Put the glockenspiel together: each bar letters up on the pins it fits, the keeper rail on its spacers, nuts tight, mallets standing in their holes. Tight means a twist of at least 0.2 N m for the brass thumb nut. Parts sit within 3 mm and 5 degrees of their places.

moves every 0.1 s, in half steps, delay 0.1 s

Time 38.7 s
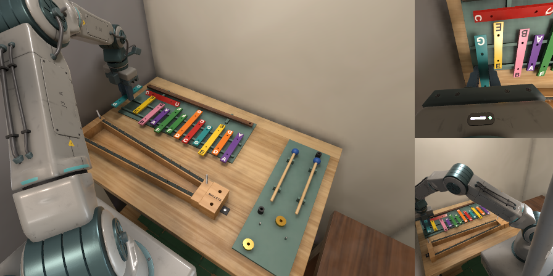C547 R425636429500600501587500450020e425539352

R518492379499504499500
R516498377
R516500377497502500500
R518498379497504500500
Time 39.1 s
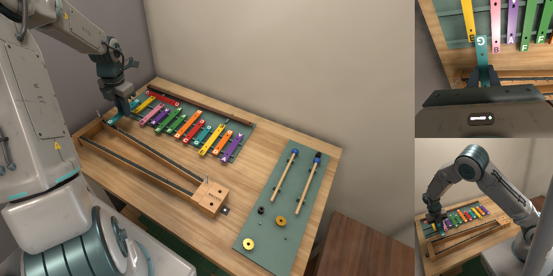C547 R428634403500600501586500449020e426521337

R517498386
R515502403500502500500
R513504423
R507508450
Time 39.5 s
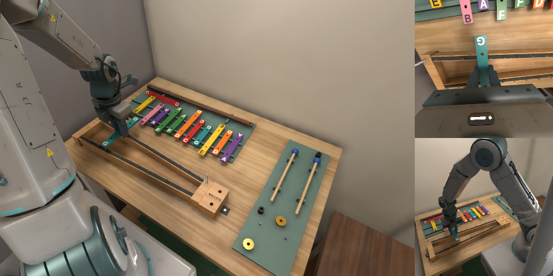C547 R432635380500600501585501447020e430510323

R504512474499500499500
R501512490
R500508497
R500504500
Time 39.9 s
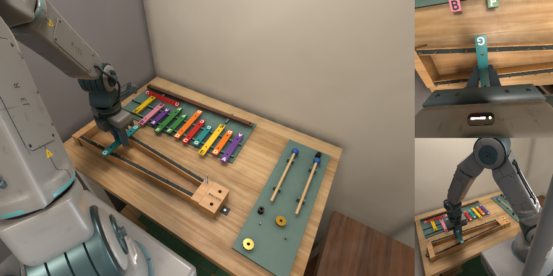C547 R433637375500600500585500447020e431509321

R500504500
hold
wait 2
R501500501
R500504503
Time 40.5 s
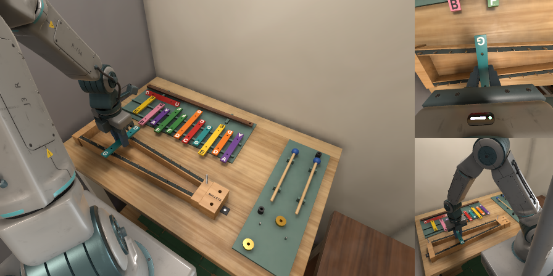C547 R433638375500600500585500447020e431509322

R499508501
R499510501e490506508
R500510500e492506509
R500510500e496506507
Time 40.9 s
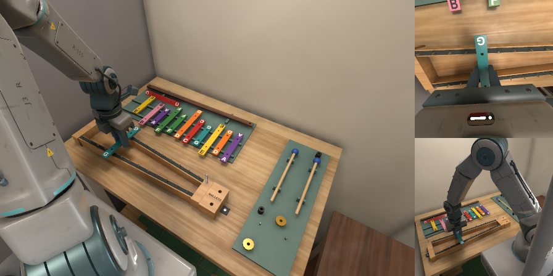C547 R433639375500600500585500447020e430510323

R500512500e499506507
R500512500e498506509
R500510500e498506509
R500510500
